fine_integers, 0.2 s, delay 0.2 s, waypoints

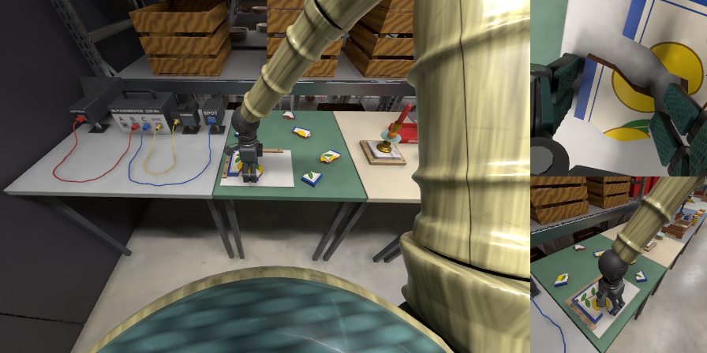R 653 -30 32, 4 -1 -100, 99 -17 4, 78. Camera 130 -13 577, 66 -9 -74, -14 -99 0
65342,-3017,3243,23716,20035,368,7771

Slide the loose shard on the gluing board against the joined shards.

63296,-3198,4135,22458,18812,2361,7771
